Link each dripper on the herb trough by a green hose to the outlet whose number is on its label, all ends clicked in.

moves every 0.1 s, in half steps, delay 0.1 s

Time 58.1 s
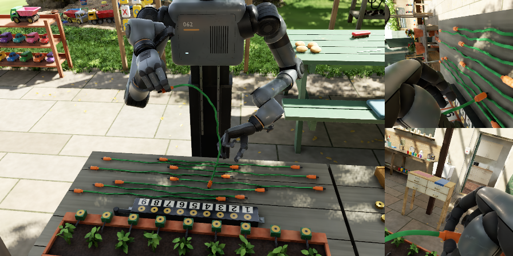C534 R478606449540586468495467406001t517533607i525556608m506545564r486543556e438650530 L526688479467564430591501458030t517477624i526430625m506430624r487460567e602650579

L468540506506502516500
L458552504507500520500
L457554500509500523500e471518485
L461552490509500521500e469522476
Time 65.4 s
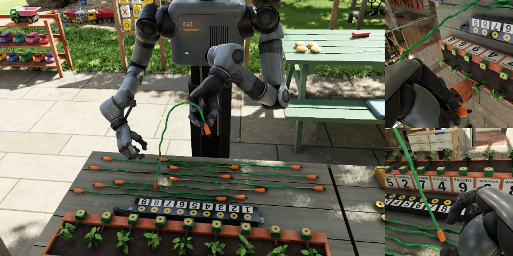C534 R447688489567573490486500401019t517522607i526571609m506543574r487540567e430651605 L503628443503545411590460483002t516464623i524447624m506444625r486457556e572653521

R496482516
hold
hold
hold
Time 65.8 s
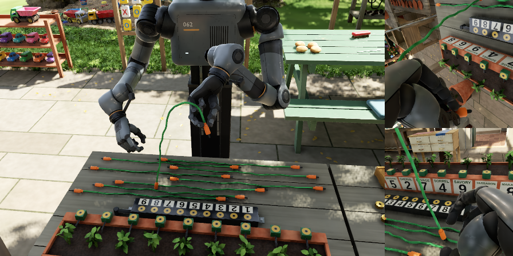C534 R446685492567573491486500401019t517522607i526571609m506543574r487540567e430649609 L503628443503545411590460483002t516464623i524447624m506444625r486457556e572653521

hold
hold
Rt500499502i500502503m500500502
Rt500493510i501510511m500503516
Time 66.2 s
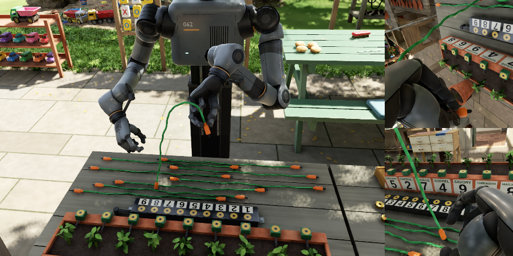C534 R446685492568573491487500401019t517522607i526571609m506543574r487540567e430649609 L503628443503545411590460483002t516464623i524447624m506444625r486457556e572652521

Rt499480515i502523515m500517536
Rt500472512i502529510m500548545
Rt500475505i502519503m500558532
Rm500540513
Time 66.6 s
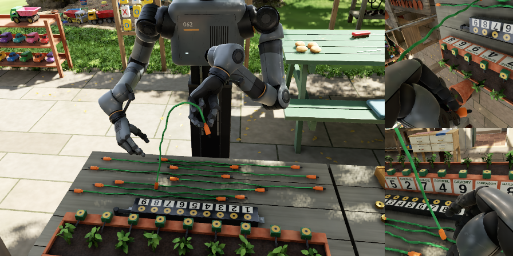C534 R446685492568573491487500401072t517498623i528600625m506573620r487540567e430649609 L503628443503545411590460483002t516464623i524447624m506444625r486457556e572652521

Rt500493499i500504499m500523501
hold
hold
R504500501488484514500t500502501i500496501m500500499
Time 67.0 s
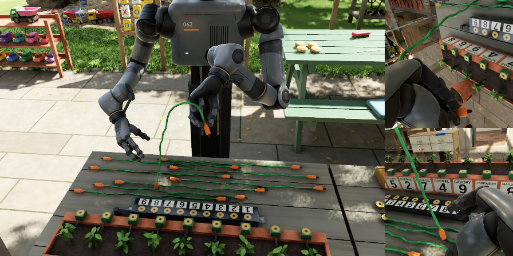C534 R446685492568573491487500401096t517488622i529606623m506607625r487540567e430649609 L503628443503545411590460483002t516464623i524447624m506444625r486457556e572652521

R509500498479466528500t500507502i499490502m500493500
R511500497472456536500t500511502i499489501m500488500
R511500497470454538500t500513501i499488500m500488500
R513500499468452537500i499490499m500488500
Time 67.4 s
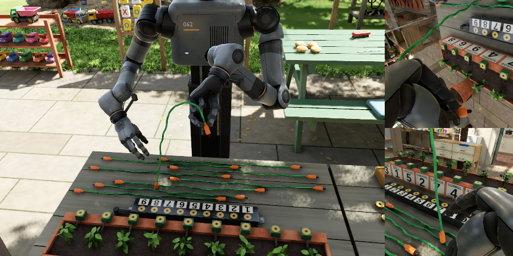C534 R447685492553584493513484402085t517495624i528595625m506598625r487540567e424647607 L503628443503545411590460483002t516464623i524447624m506444625r486457556e572652521

R513500499468452537500i499490500m500488500
R513502499468452539500i499488500m500488500
R513502499468452539500t500502498i499488500m500488500e471486485
R512504501468452539500t500508499i499489500m500488500
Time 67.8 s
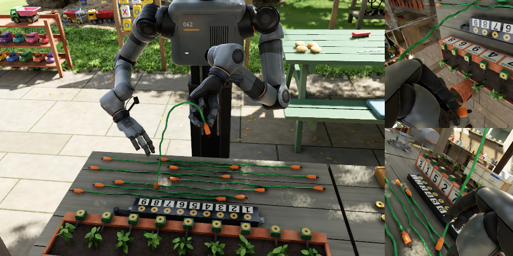C534 R449686491531594486552471419062t517503624i527581625m506583625r487540567e416643604 L503628443503545411590460483002t516464623i524447624m506444625r486457556e572653521

R512504501468452539500t500510500i500495500m500489500
R512504501470452540500t500511500i500495500m500495500
R510502500470452538500t500511500m500496500
R510504500468454537500t500507500i500499500m500499500
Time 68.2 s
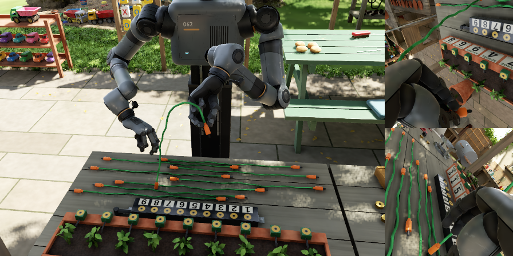C534 R451687491510595471584476451040t517515624i526572625m506572625r487540567e409639601 L503628443503545411590460483002t516464623i524447624m506444625r486457556e572652521

R510506500468454537500t500505499i500496499m500495499r500500499
R510506502468452539500t500501500i500499500m500499500r500501500
R510504502470452540500t500501500i500499500r500500501e479482486
R513504499472456536500t501510498i500496499m500496499r500500499e483488486
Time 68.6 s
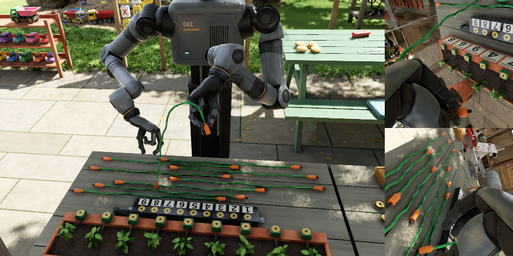C534 R453688491498587450599495487032t517520623i526569624m506569624r487541566e403635598 L503628443503545411590460483002t516464623i524447624m506444625r486457556e572652521

R514504495476462531500t500502500i500501500m500501500r500499500e486492482
R517504488480472522500t500501500
R521502481488482514500r500500501
R523502475494492507500
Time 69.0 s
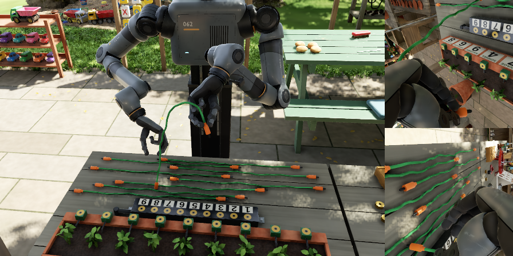C534 R456688488496576436598515511029t517524623i526570624m506569624r487540567e400633595 L503628443503545411590460483002t516464623i524447624m506444625r486457556e572652521

R523500475
R519500480
R513500489
R505500495
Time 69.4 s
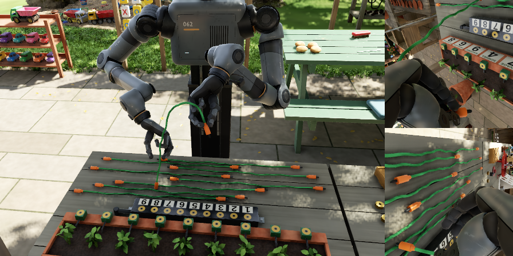C534 R460689483496575434598517513030t517524623i526570625m506570624r487540567e402638589 L503628443503545411590460483002t516464623i524447624m506444625r486457556e572652521

hold
hold
hold
R496526493498500500500
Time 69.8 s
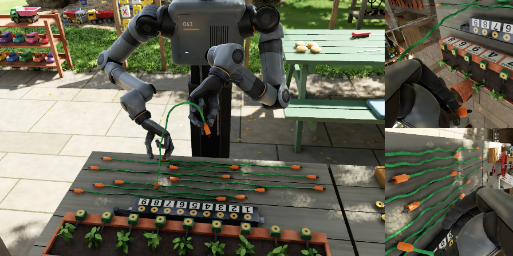C534 R461689483496575434598517513030t517524623i526570625m506570624r487540567e402638588 L503628443503545411590460483002t516464623i524447624m506444625r486457556e572652521

R491552485496500499500
R491566479496500499500
R489566477496500499500e515520487
R491558477496500499500e514520485
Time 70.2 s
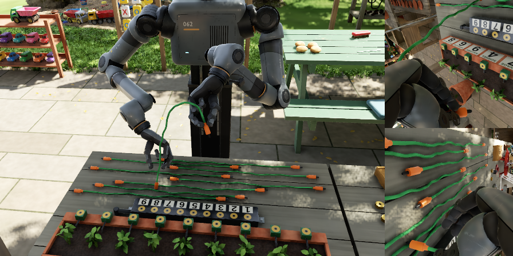C534 R459699480496574433598517513030t517524623i526570625m506570624r487540567e403640586 L503628443503545411590460483002t516464623i524447624m506444625r486457556e572652521

R495546478496500499500e511516482
R498530481e506510483
R499514485e505506487
R499506494
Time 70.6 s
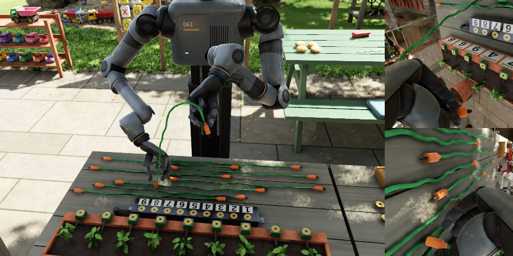C534 R458708475496572431598517512030t517524623i526570625m506570624r487540567e406644582 L503628443503545411590460483002t516464623i524447624m506444625r486457556e572652521

hold
hold
hold
R500506492
R499512485t500502500i500498500m500498500
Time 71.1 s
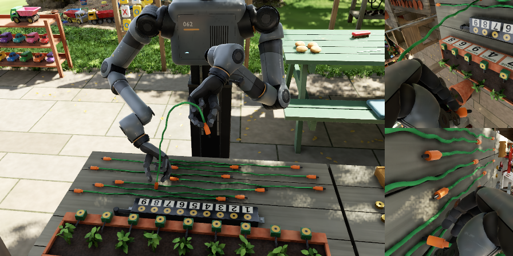C534 R458709475496572431598517512030t517524623i526570625m506570624r487540567e406644582 L503628443503545411590460483002t516464623i524447624m506444625r486457556e572652521

R499510485t500504500i500495500m500495500
R500506490t500504500
R499504496t500504500i500495500m500495500
Ri500495500m500495500
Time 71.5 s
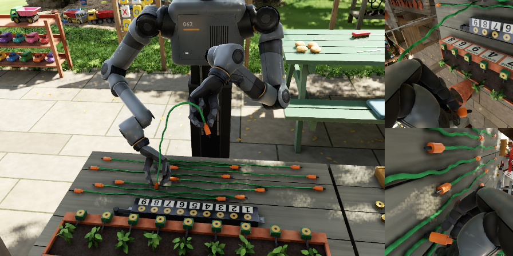C534 R458711472496572431598517512023t517527623i525566625m506566624r487540567e407645579 L503628443503545411590460483002t516464623i524447624m506444625r486457556e572652521

Rt500503500i500495500m500495500
Rt500503500i500495500m500495500
Rt500503500i500495500m500495500
Rt500503500i500495500m500495500
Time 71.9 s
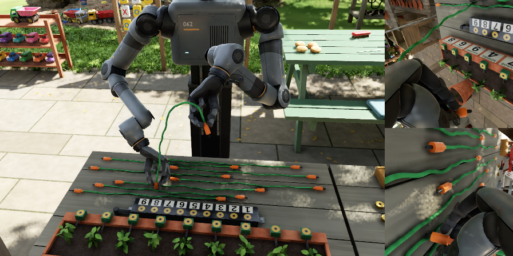C534 R458711472496572431598517512013t517530623i525561625m506560625r487540567e407645579 L503628443503545411590460483002t516464623i524447624m506444625r486457556e572652521

Rt500504500i500498500m500495500
Rt500499500i500500499m500495500
Rt500504499i500496499m500498499r500500499
Rt501514495i499491497m500495496r500500497
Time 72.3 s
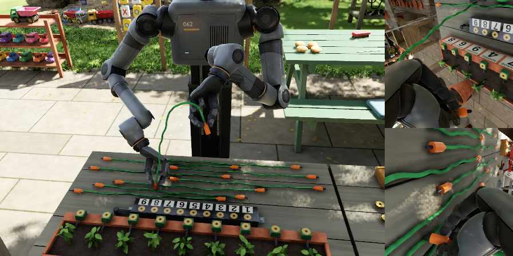C534 R458711472496572431598517512009t517531624i525558625m506555625r487540567e407645579 L503628443503545411590460483002t516464623i524447624m506444625r486457556e572652521

Rt502520494i499490497m500494496
Ri499490497m500492496r500500497
Rt502518494r500500497
Rt502518494i499489496m500491496r500500497
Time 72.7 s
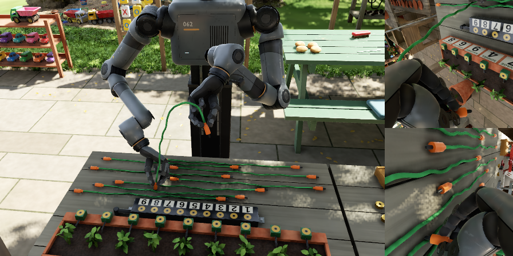C534 R458711472496572431598517512005t517534623i524557625m506555624r487540564e407645579 L503628443503545411590460483002t516464623i524447624m506444625r486457556e572652521

Rt502519494r500500497
Ri499489496r500500497
hold
Ri499488496m500490496r500501497
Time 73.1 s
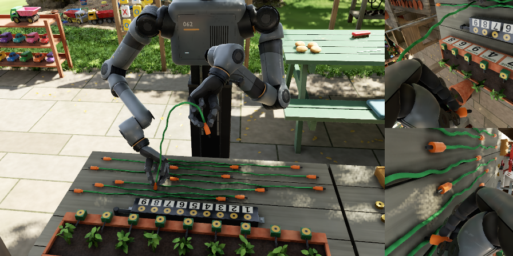C534 R458711472496572431598517512005t517534623i524556625m506554624r487540560e407645579 L503628443503545411590460483002t516464623i524447624m506444625r486457556e572652521

R500488500499502498500 L497520489506500501500
R502468500498506493500 L488550472513504507500
R508454492498510491500t502521493m500490495r500501499 L483576459518506511500
R517448480498512491500 L483588453519506513500
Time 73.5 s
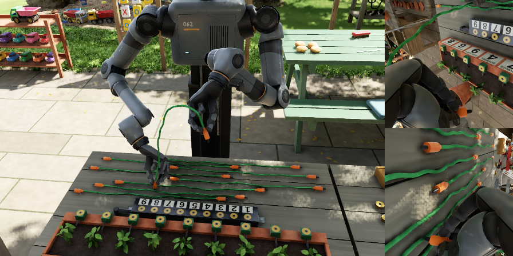C534 R458708472497572430598515510005t516533624i524555625m506554625r487541557e406645580 L502633441501549413591463481002t516464623i524447624m506444625r486457556e572653521

R529450464499512489500 L482592448519506513500e489504503
R542456448497512489500 L482592448519508513500e501494488
R544464437497512489500 L479592450521508514500e511484474
R539478433499512489500 L482590448521508515500e501482471
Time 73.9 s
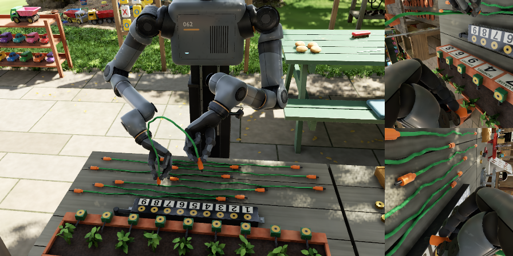C534 R464697465496571430600507501004t516533624i524555625m506554625r487542557e411648577 L497653430493561421592474472002t516464623i524447624m506444625r486457556e571653521

R526492434499512489500 L482584448521508515500e484484471
R511506439496512491500t503523492i499487495m500489495r500501500 L481576452521508514500e475480467
R499514446496510491500t503525491i499486495m500488494 L481562458519508513500e479472460
R495518452496510491500t504527489i499485494m500487493 L482546463518506513500e488464456
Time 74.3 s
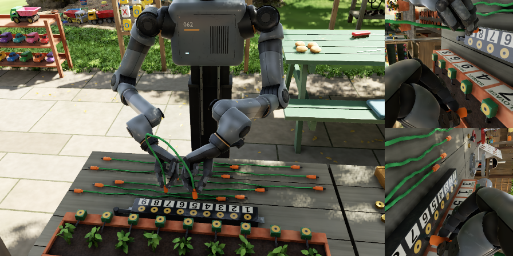C534 R470695450495570429600500492004t516533624i524555625m506554625r486542557e419654567 L493672420482571432593489464002t516464623i524447624m506444625r486457556e569649514

R495516462498508493500t504528489i499484494m500486493 L489532470514504510500e491466461
R498510475499506496500 L495520480509504506500
R499504487 L498508491505502503500
L499500498
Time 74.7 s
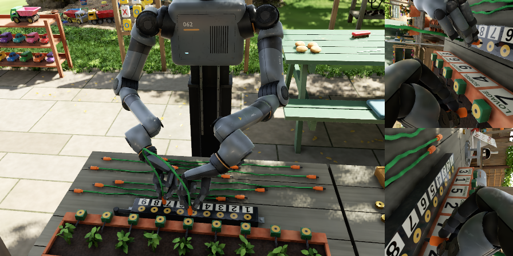C534 R469699442494570429599494487004t516533624i524554625m506553625r486543557e422655561 L490680413474576441592500460002t516464623i524447624m506444625r486457556e566642506

R498500501498500500500
R500500502
hold
hold
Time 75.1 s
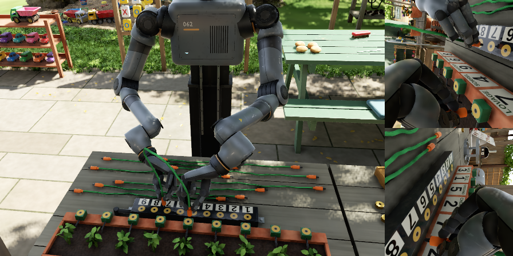C534 R468699441494569428599494486004t516533624i524554625m506553625r486543557e422655561 L490680413474577442592500460002t516464623i524447624m506444625r486457556e565641506

R504504499 L498502500
R509510498 L494506499
R511514497 L493508496
R510516494 L493508494e500492492
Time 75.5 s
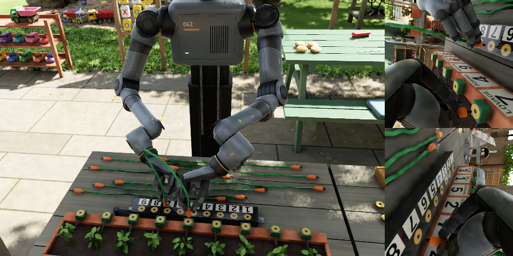C534 R470700441494569428599494486004t516533624i524554625m506553625r486543557e423655561 L489681412474577442592500460002t516464623i524447624m506444625r486457556e565641506

R507512496 L495508497e507490489
R502508499 L500508498e508492492
R500506500 L500506500e505496497
R500508500 L500506502
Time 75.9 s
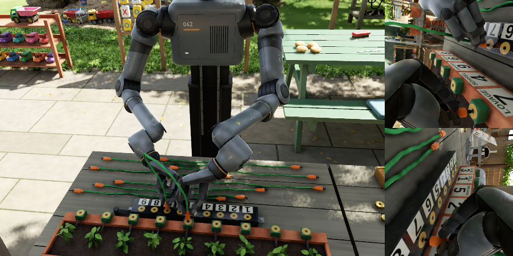C534 R471703440494569428599494486004t516533624i524554625m506553625r486543557e424656560 L489683412474577442592500460002t516464623i524447624m506444625r486457556e565640504

R500508500 L500508502
R500510502 L500510500
R500512502 L500508500
hold
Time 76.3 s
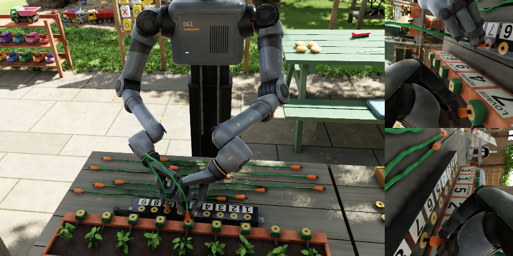C534 R471703440494569427599494486004t516533624i524554625m506553625r486543557e424656559 L488684412474577441592500460002t516464623i524447624m506444625r486457556e565640504

L500506498
hold
hold
R498508500
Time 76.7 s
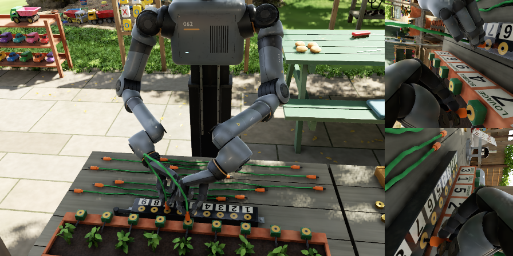C534 R471703441494568427599494486004t516533624i524554625m506553625r486543557e424656560 L488684412474577441592500460002t516464623i524447624m506444625r486457556e565640504

R498502500
R498498500
R498494500t504530488i499484493e504502501
R500492500e504502501
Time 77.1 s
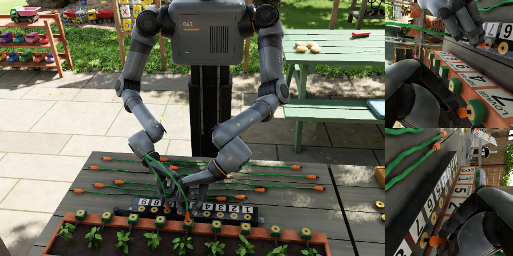C534 R471703441494569428599494486004t516533624i524554625m506553625r486543557e424656560 L488684412474577441592500460002t516464623i524447624m506444625r486457556e565640504

Re502502500
hold
hold
hold
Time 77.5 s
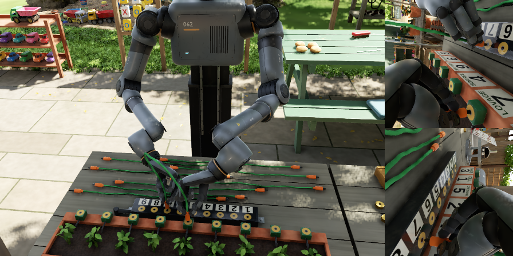C534 R471702441494569428599494486004t516533624i524554625m506553625r486543557e425656560 L488684412474577441592500460002t516464623i524447624m506444625r486457556e566640504

hold
hold
R498502500
R498506500
R500508500
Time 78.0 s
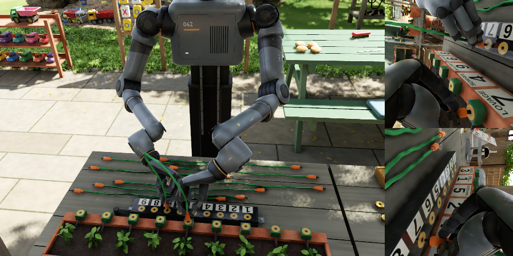C534 R471702441494569428599494486004t516533624i524554625m506553625r486543557e424656560 L488684412474577441592500460002t516464623i524447624m506444625r486457556e566640504

R500510500
R500510500
R500510500
hold
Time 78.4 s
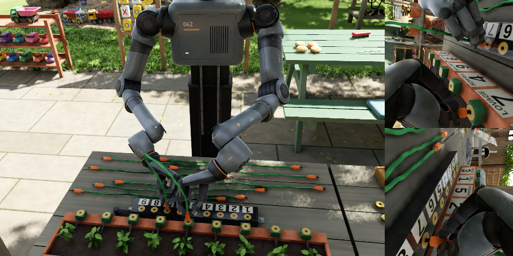C534 R471704441494569428599494486004t516533624i524553625m506553625r486543557e424656560 L489684412474577441592500460002t516464623i524447624m506444625r486457556e566640504

hold
R499514496508500500500t505534485i499482492m500484491 L503514497503500503500t504469486i499514494m500516492
R498520493512500501500t508545476i498476488m500478487 L504522493504500507500t507459477i498520490m500521487
R494528492510500500500t508546474i498475487m500477485 L504530491t507458476i498521490m500522487
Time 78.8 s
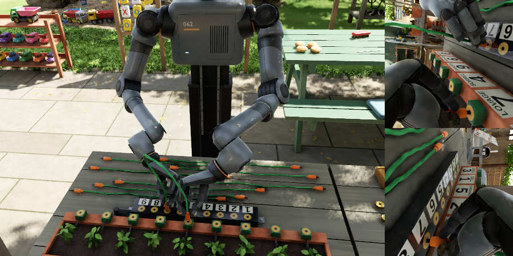C534 R471705441494571430599494486003t515533624i524553625m506553625r486543557e425656559 L489684412472577442592502460001t516464623i524447624m506444625r486457556e565640504

R491534494 L504536491504500501500t508458475i498521489m500523486
R489540493t509546474 L505540489
R485546492 L503548486
R486542490 L504550484
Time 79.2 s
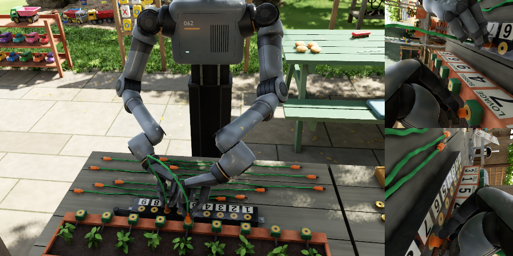C534 R471706441495571430599494486003t514533624i524552625m506553625r486543557e425655557 L489685412470576442591505459001t516463623i524447624m506444625r486457556e564639503

R486542488 L504550483
R490532491 L503530486
R494518492 L502516490
R499506496 L501504496
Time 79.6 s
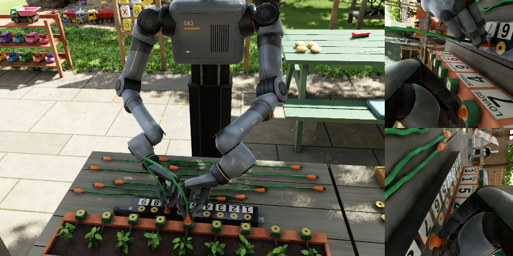C534 R471706441495571430599494486003t514534624i524553625m506553625r486543557e424655557 L489686412470576442591505459001t515462623i524447624m506444625r486457556e563638503

R500496498 L500496498
R500498498
R500502498 L500500500
L498500500498500500500
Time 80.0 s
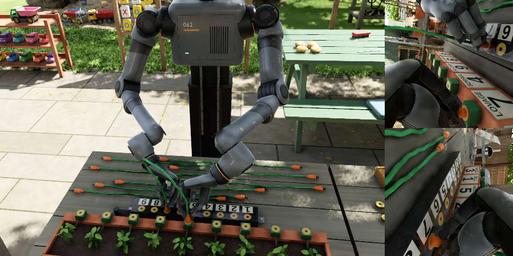C534 R471706441494573432599494486003t514533624i524552625m506553625r486543557e424656558 L489686412471577444591505460000t516462623i524447624m506444625r486457556e565640504

hold
L500500498
R500502498
hold
Rt509546475m500477486 Lt507459477i498522489m500524486
Rt507536484i499484493m500485491r500499502 Lt505469485i499513493m500516490r500501502
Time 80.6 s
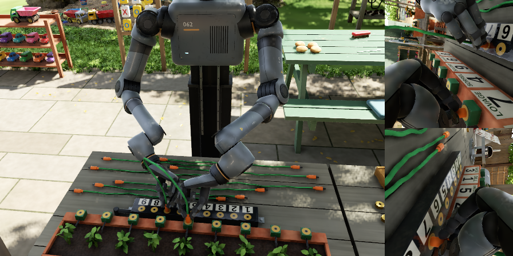C534 R471706441494573432599494486003t514533624i524552625m506553625r486543557e424656558 L489686412471577443591504459000t516462623i524447624m506444625r486457556e565640504

Rt503511496i500502498m500502497r500499505 Lt502493497i500497499m500501497r500501505
Rt502494500i501515501m500514500r500497507 L498502500t501510501i501485501m500490499r500503508
Rt502491500i501513500m500515500r500498507 Lt501513501i501485501m500489499r500501506
Rt502491500i501515500m500514501r500499506 Lt500514501i501486501m500489500r500501507
Ri501506499m500505500r500500505 Lt500508500i500495499m500495500r500500506
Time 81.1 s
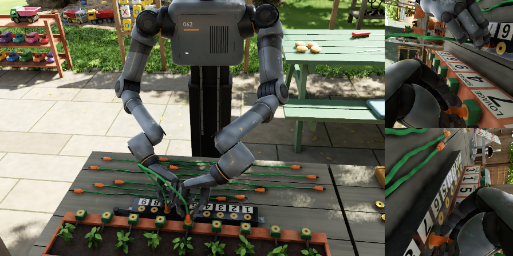C534 R471706440494573432599495486018t516529624i525564625m506564625r487540564e424656557 L489686411471577443591504460017t517469623i525435625m506436624r487459563e565640504

Rt500499500i500502500 Lt500502500i500500499m500499500r500501505
Rm500498500 L500500500t500499500i500502500m500501500
hold
Rt500501500i500499500m500499500 L502500500m500501500
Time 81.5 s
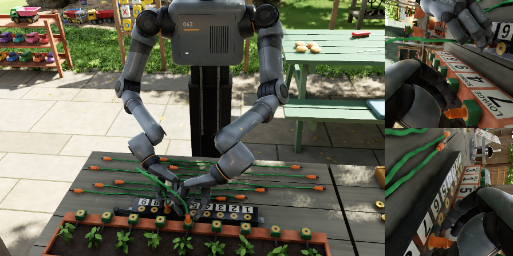C534 R471706440494573432599495486027t517525624i526569625m506569625r487540568e424656557 L489686412471577443591504460028t517475624i525432624m506431624r487460569e565640504

L504498507r500500499
R500500502r500501500 L506494516
R500496508 L515486531r500499498
R502492517r500500499 L524480545
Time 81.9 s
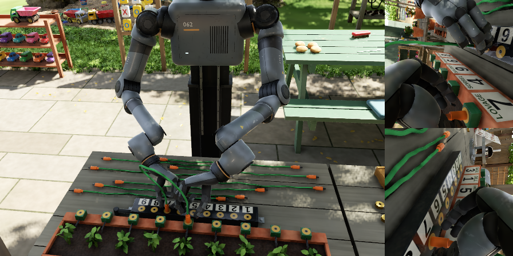C534 R471706441494573432599495486026t517525624i525568625m506568625r487540568e424656558 L490685414471577443591504460026t517475624i525432625m506432624r487460568e567641505

R505488528r500500499e503506530 L530470563
R506482541e503506540 L537464577r500500499
R508474551e498504551 L542460591
R508466560e496502557 L544458595
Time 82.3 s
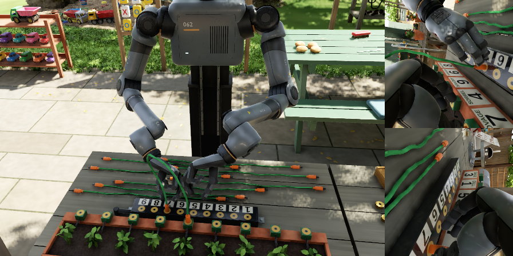C534 R472703447494573432599495486026t517525624i525568625m506568625r487541567e424656563 L497679428471577443591504460026t517475624i525432625m506432624r487459567e578648515

R509464562e496500559 L542460591
R508466558e497496555 L536464579
R505474545e498496541 L527474558
R503482528e500498527 L518484537
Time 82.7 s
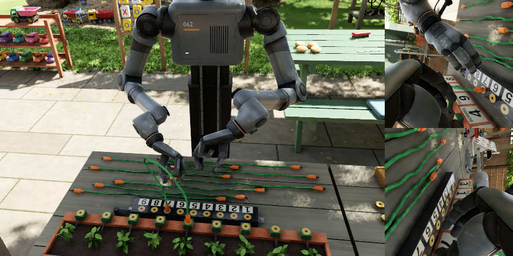C534 R474696460494573432599494486026t517525624i525568625m506568625r487541567e423656576 L505670447471577443591504460026t517475624i525432625m506432624r487459567e590652529

R501492513e501498513 L508494516
Re501500502
hold
L500500500
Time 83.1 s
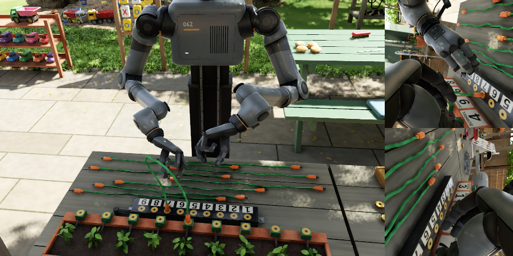C534 R474694463494573432599495486026t517525624i525568625m506568625r487541567e423656580 L506669450471577443591504459026t517475624i525432625m506432624r487459567e593653533

hold
hold
Rt500496501i501505501m500496498
Rt500485502i502517502m500484486
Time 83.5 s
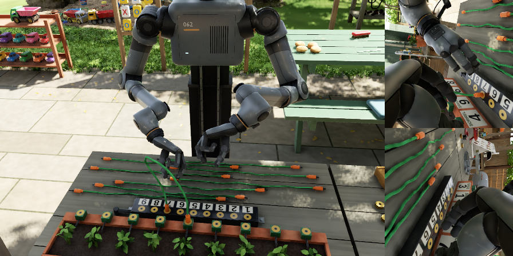C534 R474694463494573432599495486026t517525624i525568625m506568625r487541567e424656580 L506669450471577443591504459026t517475624i525432625m506432624r487459567e593653533

Rt500472501i503529501m500479470
Rt500468498i503530498m500482460
Rt500476496m500492467
Rm500497484
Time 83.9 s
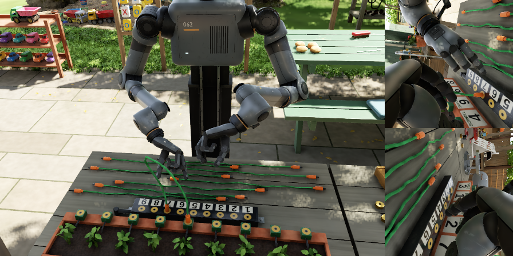C534 R474694463494573432599495486060t517496624i528600625m506545588r487541567e424656580 L506669450471577443591504459026t517475624i525432625m506432624r487459567e593653533

Ri500504499m500499494
Rm500500497
R494500501500502500500t500502501i500498501 L502500500t500501500i500498500m500498500
R464502505506516493500t500507502i499491501 L516504504499498498500
